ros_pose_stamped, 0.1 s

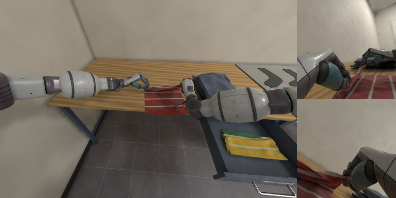R 844 -192 880, 82 0 -58, 58 0 82, 0, tips 18 53 153, 32 63 155, 7 62 153. L 805 67 878, 8 -76 -65, -58 49 -64, 0, tips 18 -52 154, 29 -63 155, 5 -65 156. Base. Head 5 45. Camera 235 7 1330, 70 6 -71, 9 -100 0
right_pose: {position: {x: 0.8436, y: -0.1916, z: 0.8796}, orientation: {x: 0.628, y: 0.629, z: 0.323, w: 0.326}}
right_gripper: {position: 0.0000}
right_thumb: {thumb_x: 0.0184, thumb_y: 0.0528, thumb_z: 0.1528}
right_index: {index_x: 0.0315, index_y: 0.0627, index_z: 0.1550}
right_middle: {middle_x: 0.0066, middle_y: 0.0620, middle_z: 0.1531}
left_pose: {position: {x: 0.8048, y: 0.0670, z: 0.8781}, orientation: {x: 0.295, y: -0.859, z: 0.408, w: 0.096}}
left_gripper: {position: 0.0000}
left_thumb: {thumb_x: 0.0182, thumb_y: -0.0520, thumb_z: 0.1539}
left_index: {index_x: 0.0292, index_y: -0.0633, index_z: 0.1549}
left_middle: {middle_x: 0.0050, middle_y: -0.0647, middle_z: 0.1556}
base: {forward: 0.0000, left: 0.0000, turn_left: 0.000}
head: {pan: 0.087, tilt: 0.785}

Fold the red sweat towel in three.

right_pose: {position: {x: 0.8436, y: -0.1916, z: 0.8806}, orientation: {x: 0.628, y: 0.629, z: 0.324, w: 0.325}}
right_thumb: {thumb_x: 0.0249, thumb_y: 0.0826, thumb_z: 0.1403}
right_index: {index_x: 0.0281, index_y: 0.0410, index_z: 0.1454}
right_middle: {middle_x: 0.0069, middle_y: 0.0551, middle_z: 0.1497}
left_pose: {position: {x: 0.8048, y: 0.0671, z: 0.8787}, orientation: {x: 0.289, y: -0.862, z: 0.405, w: 0.097}}
left_thumb: {thumb_x: 0.0248, thumb_y: -0.0844, thumb_z: 0.1403}
left_index: {index_x: 0.0286, index_y: -0.0427, index_z: 0.1458}
left_middle: {middle_x: 0.0065, middle_y: -0.0539, middle_z: 0.1497}
